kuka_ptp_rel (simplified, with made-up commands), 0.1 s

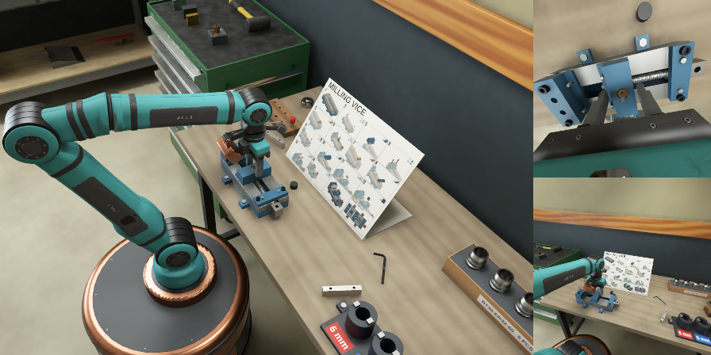R joints 12 -31 130 0 81 168, 336 -57 906, -1 0 -100, 0 -100 0, 50. Camera -142 -941 1842, 36 62 -70, 87 -50 1

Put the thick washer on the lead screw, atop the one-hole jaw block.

PTP_REL {A1 -2.28, A2 0.81, A3 -1.36, A4 -0.03, A5 0.50, A6 -4.00}
